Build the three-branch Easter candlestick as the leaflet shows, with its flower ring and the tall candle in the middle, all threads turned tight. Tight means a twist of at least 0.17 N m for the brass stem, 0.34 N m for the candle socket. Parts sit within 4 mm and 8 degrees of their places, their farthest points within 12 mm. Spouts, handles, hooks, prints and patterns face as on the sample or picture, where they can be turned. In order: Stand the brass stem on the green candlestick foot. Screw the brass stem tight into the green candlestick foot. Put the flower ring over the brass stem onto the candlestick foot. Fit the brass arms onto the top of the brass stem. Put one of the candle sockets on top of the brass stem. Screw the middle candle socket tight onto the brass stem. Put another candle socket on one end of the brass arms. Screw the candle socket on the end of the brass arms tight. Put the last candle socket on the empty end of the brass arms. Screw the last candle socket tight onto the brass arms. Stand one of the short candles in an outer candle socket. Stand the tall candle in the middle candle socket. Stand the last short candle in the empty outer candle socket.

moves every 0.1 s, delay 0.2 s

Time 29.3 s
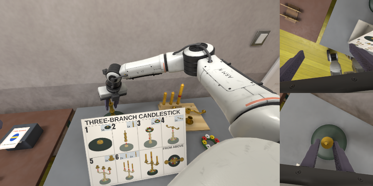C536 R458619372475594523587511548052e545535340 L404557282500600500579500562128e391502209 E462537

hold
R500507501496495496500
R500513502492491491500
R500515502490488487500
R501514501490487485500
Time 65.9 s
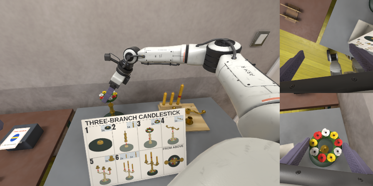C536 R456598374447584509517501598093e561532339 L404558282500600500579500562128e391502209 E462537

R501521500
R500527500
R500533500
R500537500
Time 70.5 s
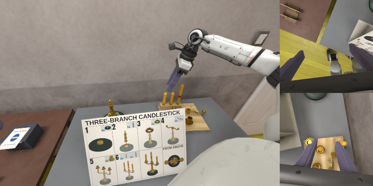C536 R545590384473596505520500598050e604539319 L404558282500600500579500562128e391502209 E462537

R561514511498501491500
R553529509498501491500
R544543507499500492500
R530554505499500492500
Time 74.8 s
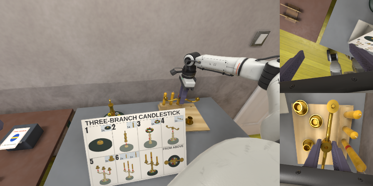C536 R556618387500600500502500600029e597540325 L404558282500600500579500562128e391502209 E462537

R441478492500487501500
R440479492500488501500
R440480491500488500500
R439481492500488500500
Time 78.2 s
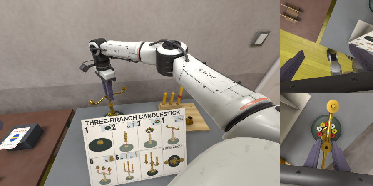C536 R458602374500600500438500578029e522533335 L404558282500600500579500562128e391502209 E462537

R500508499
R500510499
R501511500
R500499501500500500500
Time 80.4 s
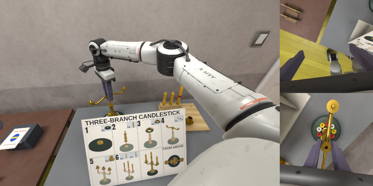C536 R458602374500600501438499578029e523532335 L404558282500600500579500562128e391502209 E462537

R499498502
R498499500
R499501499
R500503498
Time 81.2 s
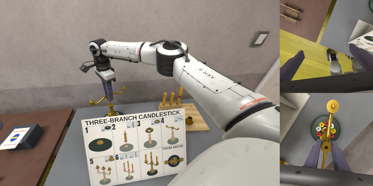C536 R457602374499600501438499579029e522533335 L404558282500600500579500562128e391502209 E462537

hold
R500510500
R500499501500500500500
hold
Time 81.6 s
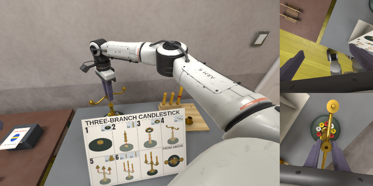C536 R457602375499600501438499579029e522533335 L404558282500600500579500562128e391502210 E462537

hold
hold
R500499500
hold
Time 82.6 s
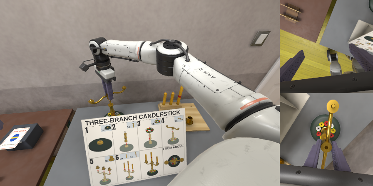C536 R458601374499600501438499578029e522532334 L404558282500600500579500562128e391502209 E462537

hold
R501498498
R503498499
R503498501
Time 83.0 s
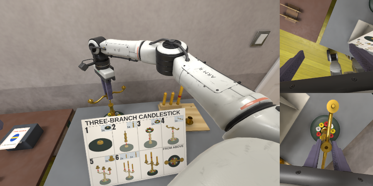C536 R457601374499600501438499578029e522532334 L404558282500600500579500562128e391502209 E462537

R501498502
R500498502
R499498501
R498498500
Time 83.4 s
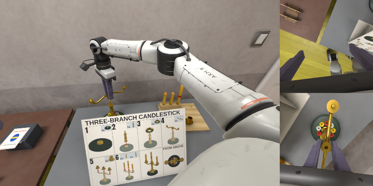C536 R458601375499600501438499579029e523532335 L404558282500600500579500562128e391502209 E462537

R497498498
R498498497
R500500498
R502502500
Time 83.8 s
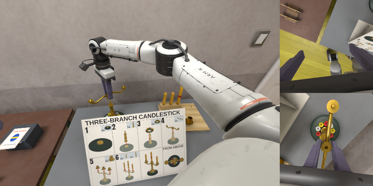C536 R457601374499600501438499579029e522532334 L404558282500600500579500562128e391502209 E462537

R502503500
R501503500
R501503500
R501504501
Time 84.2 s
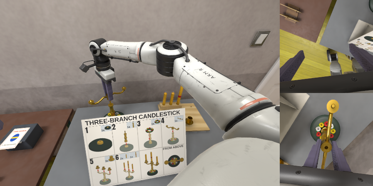C536 R457602374499600501438498578029e522533335 L404558282500600500579500562128e391502209 E462537

hold
R500505501
hold
R500505500
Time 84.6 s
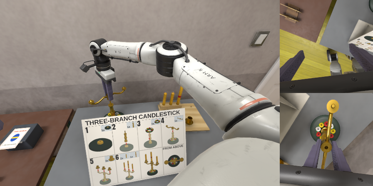C536 R457602375499600501438499579029e522533335 L404558282500600500579500562128e391502209 E462537

hold
R500505499
hold
R501505499
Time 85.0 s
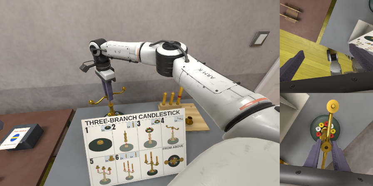C536 R457602375499600501438498579029e522533335 L404558282500600500579500562128e391502209 E462537

R502506500
hold
R501506501
R501508500
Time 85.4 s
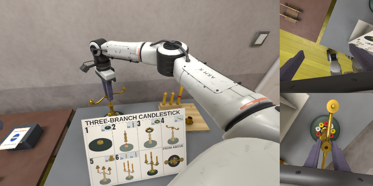C536 R457602375498600501438498578029e523533335 L404558282500600500579500562128e391502209 E462537

R500510500
R500512500
R500499501
hold
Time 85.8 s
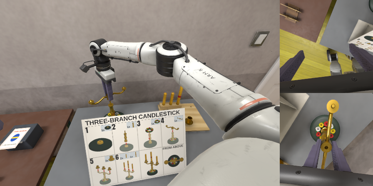C536 R457602375498600501438498579029e522533335 L404558282500600500579500562128e391502210 E462537

R500499500
hold
hold
hold
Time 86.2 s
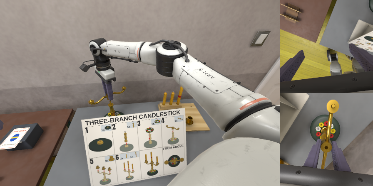C536 R457602374499600501438499578029e522533335 L404558282500600500579500562128e391502209 E462537

hold
R500497500
R500494499
R500492499
R500491499
R500491500
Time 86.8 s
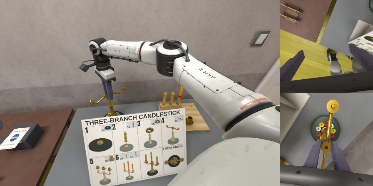C536 R457601374499600501438499578029e522532334 L404558282500600500579500562128e391502209 E462537

R500491500
R500494498
R500497497
R501499499
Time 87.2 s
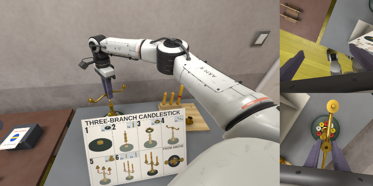C536 R457599374499600501438499578029e523531334 L404558282500600500579500562128e391502209 E462537

R502499501
R501498502
R499498503
R498498501
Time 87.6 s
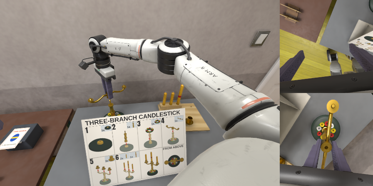C536 R458599374499600501438499579029e523531335 L404558282500600500579500562128e391502209 E462537

R497498499
R498498497
R499498496
R501497497
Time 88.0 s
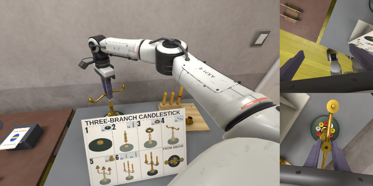C536 R457599374499600501438499579029e522531334 L404558282500600500579500562128e391502209 E462537

R503497498
R502500500
R501502501
R500503502
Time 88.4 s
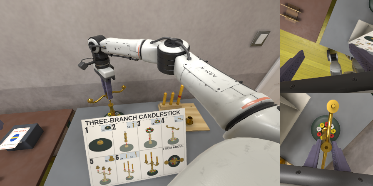C536 R457600374499600501438499579029e523531335 L404558282500600500579500562128e391502209 E462537

R499503501
R500502500
R500501500
R501500501
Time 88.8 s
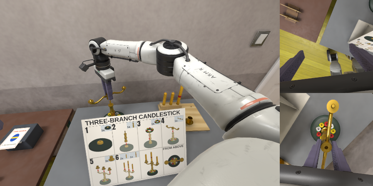C536 R457602374499600501438499578029e522532335 L404558282500600500579500562128e391502209 E462537

R500499500
R499498500
R499498499
R499498498
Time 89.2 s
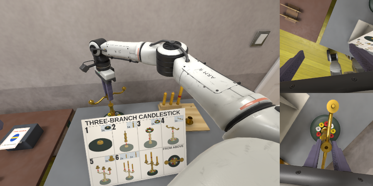C536 R457602374499600501438499579029e522533334 L404558282500600500579500562128e391502209 E462537

R500499498
R501499499
R502499500
hold
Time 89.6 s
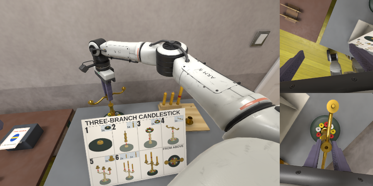C536 R457602374499600501438499578029e522533335 L404558282500600500579500562128e391502209 E462537

R501499501
hold
R500501500
R499503500
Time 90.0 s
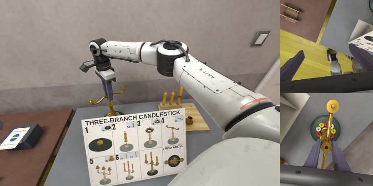C536 R457602374499600501438499579029e522533335 L404558282500600500579500562128e391502209 E462537

R499505500
R499508500
R500510500
R500513500
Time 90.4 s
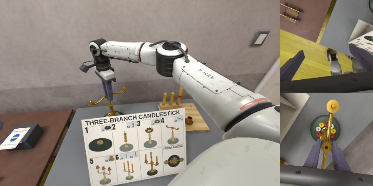C536 R457602375499600501438499579029e522533335 L404558282500600500579500562128e391502210 E462537

R499499501
R499499500
R499499500
hold
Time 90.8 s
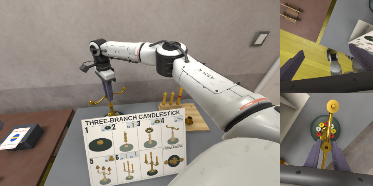C536 R457602374499600501438499579029e522533334 L404558282500600500579500562128e391502209 E462537

hold
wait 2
R500497499
R500495499
R500492499
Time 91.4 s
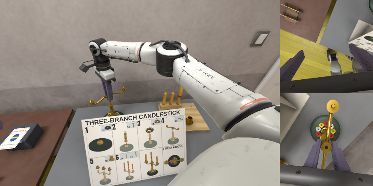C536 R457602374499600501438499579029e522533335 L404558282500600500579500562128e391502209 E462537

R500491500
R500491499
R500491499
hold
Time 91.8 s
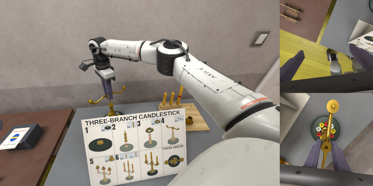C536 R457600374499600501438499579029e522532335 L404558282500600500579500562128e391502209 E462537

R502497501
R501498502
R499498502
R497498499
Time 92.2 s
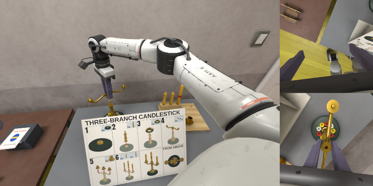C536 R458599374499600501438499579029e523531334 L404558282500600500579500562128e391502209 E462537

R497498497
R498498497
R500498497
R502498497
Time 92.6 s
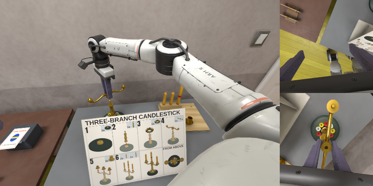C536 R457599374499600501438499579029e522531334 L404558282500600500579500562128e391502209 E462537

R504498499
R503498501
R502498503
R500499502
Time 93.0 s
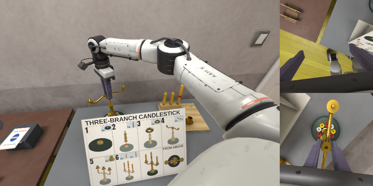C536 R458599373499600501438499579029e523531335 L404558282500600500579500562128e391502209 E462537

R499501500
R498503499
R499503499
R500502499
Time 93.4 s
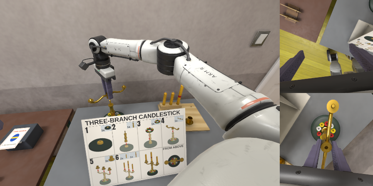C536 R457600374499600501438499578029e522532335 L404558282500600500579500562128e391502209 E462537

R500501500
R500500501
R500499500
R499499499
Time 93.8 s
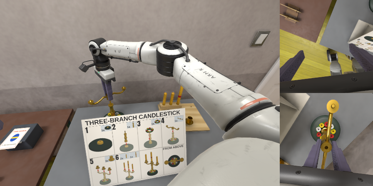C536 R457602374499600501438499579029e522533335 L404558282500600500579500562128e391502209 E462537

hold
R499499499
R500499498
hold
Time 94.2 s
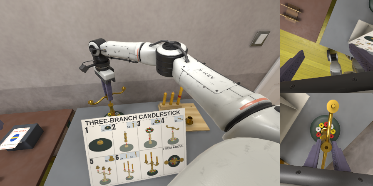C536 R457602374499600501438499579029e522533335 L404558282500600500579500562128e391502209 E462537

R501499499
R502499500
R502499501
R501499502
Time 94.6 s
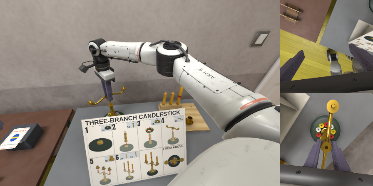C536 R457602374499600501438499579029e523533335 L404558282500600500579500562128e391502209 E462537

R500501501
R499503500
R499505499
R499507499
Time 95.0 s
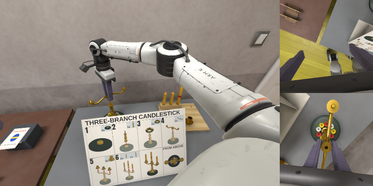C536 R457602374499600501438499579029e522533335 L404558282500600500579500562128e391502209 E462537

R499510499
R499512499
R499499501
R499499500
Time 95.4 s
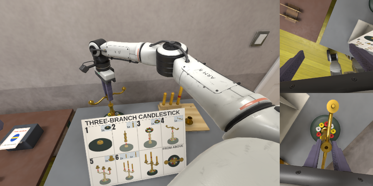C536 R457603375499600502438498579029e522533335 L404558282500600500579500562128e391502210 E462537

hold
hold
hold
hold
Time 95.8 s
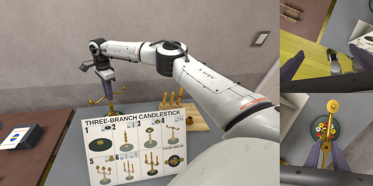C536 R457602374499600501438499578029e522533335 L404558282500600500579500562128e391502209 E462537

R500497499
R500495499
R501495500
R501495499
hold
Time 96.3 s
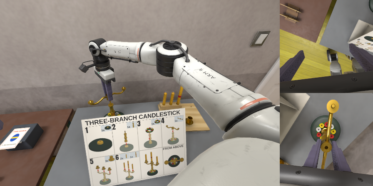C536 R457602374499600501438499578029e523533335 L404558282500600500579500562128e391502209 E462537

hold
hold
R501498500
R502498500499499499500
hold
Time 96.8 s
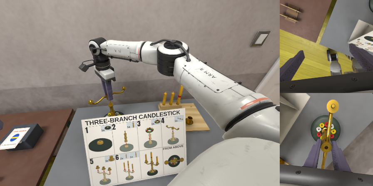C536 R457601374499600501438499579029e523532335 L404558282500600500579500562128e391502209 E462537

R500499499
R500500499
R500501499
R500501500
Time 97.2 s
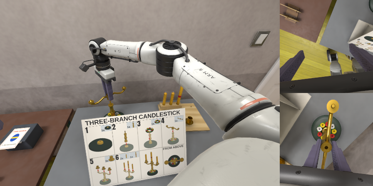C536 R458602373500600500437500578029e522533335 L404558282500600500579500562128e391502209 E462537

R500501500
R500501500
R500501500
hold
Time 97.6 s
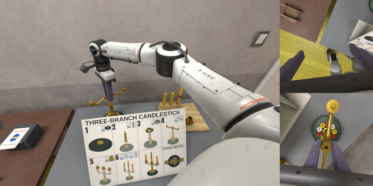C536 R458604374500600500437500578029e522534335 L404558282500600500579500562128e391502209 E462537

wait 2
R500499500
R500501500
R501502500
R501502500
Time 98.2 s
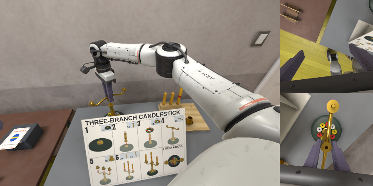C536 R458604374500600500437500578029e522534335 L404558282500600500579500562128e391502209 E462537

R500502500
R500504500
hold
hold
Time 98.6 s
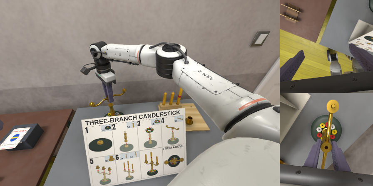C536 R458605374500600500437500578029e522535335 L404558282500600500579500562128e391502209 E462537

R500503500
R500501500
R501499500
hold
R501499501
R500499501
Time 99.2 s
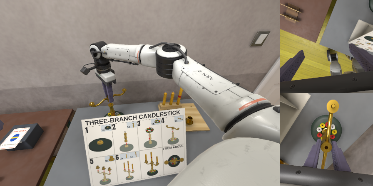C536 R458605374500600500437500578029e522534335 L404558282500600500579500562128e391502209 E462537

R499499501
R499500500
R499500499
R500500498
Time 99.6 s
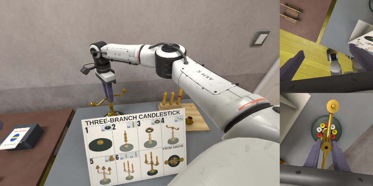C536 R458605374500600500437500578029e522535335 L404558282500600500579500562128e391502209 E462537

R501500498
R502500500
hold
R501497501
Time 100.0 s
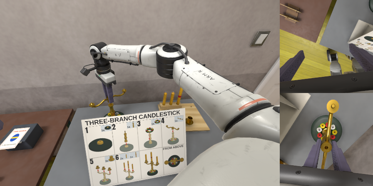C536 R458606373500600500437500578029e523535335 L404558282500600500579500562128e391502209 E462537

R500498501
R500500501
R500501500
R500503500
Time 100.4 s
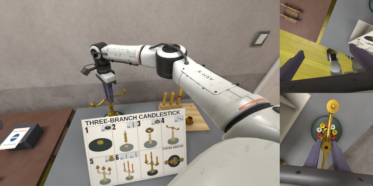C536 R458606374500600500437500578029e522535335 L404558282500600500579500562128e391502209 E462537

R500503500
R500503500
R500503500
R500503500
